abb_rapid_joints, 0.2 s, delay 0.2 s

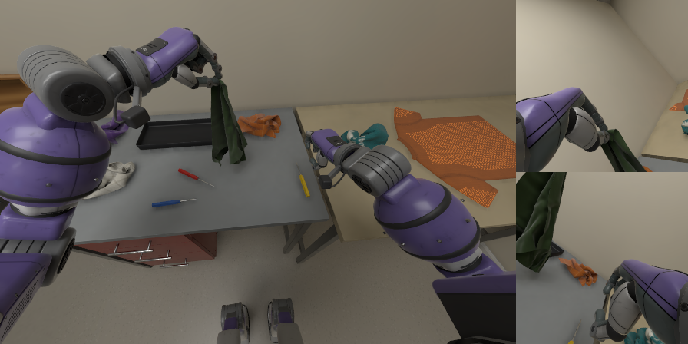R joints 22 42 -15 135 15 -64 34, 463 -187 953, 36 7 -93, 92 13 37, 16, tips 17 25 107, 17 69 108, 6 43 74, -10 40 66. L joints 57 35 -20 127 53 -54 8, 514 51 1162, 51 -48 -71, -51 50 -70, 0, tips 16 -41 123, 18 -54 124, 7 -45 63, -10 -43 56. Torso joints 465. Base. Head -5 55. Camera 142 -6 1342, 57 -5 -82, -9 -100 0
T_ROB_R: MoveAbsJ [22.3,41.6,-14.6,135.1,14.7,-63.9,34.1], vmax, fine, tool0;
T_ROB_R: g_MoveTo 16.3;
T_ROB_R: Set_thumb [17.1,24.9,106.6];
T_ROB_R: Set_index [17.3,69.3,107.6];
T_ROB_R: Set_middle [6.3,43.2,74.1];
T_ROB_R: Set_ring [-9.7,40.3,65.7];
T_ROB_L: MoveAbsJ [56.7,35.2,-19.9,127.2,52.7,-54.1,8.1], vmax, fine, tool0;
T_ROB_L: g_MoveTo 0.0;
T_ROB_L: Set_thumb [15.5,-41.4,122.8];
T_ROB_L: Set_index [17.7,-54.4,123.9];
T_ROB_L: Set_middle [6.8,-44.7,62.9];
T_ROB_L: Set_ring [-9.8,-42.7,55.5];
Set_torso [465.2];
Set_base [0.0,0.0,0.0];
Set_head [-4.9,54.9];

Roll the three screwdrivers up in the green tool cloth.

T_ROB_R: MoveAbsJ [22.7,51.6,-14.6,131.6,30.6,-48.0,24.3], vmax, fine, tool0;
T_ROB_R: g_MoveTo 16.4;
T_ROB_R: Set_thumb [17.3,24.9,106.9];
T_ROB_R: Set_index [17.2,68.6,107.8];
T_ROB_R: Set_middle [6.3,43.2,74.2];
T_ROB_R: Set_ring [-9.7,40.3,65.8];
T_ROB_L: MoveAbsJ [56.0,31.6,-18.7,131.6,43.9,-55.3,14.0], vmax, fine, tool0;
T_ROB_L: Set_thumb [18.2,-63.9,112.4];
T_ROB_L: Set_index [20.5,-32.2,112.6];
T_ROB_L: Set_middle [6.7,-44.5,63.1];
T_ROB_L: Set_ring [-9.8,-42.7,55.4];
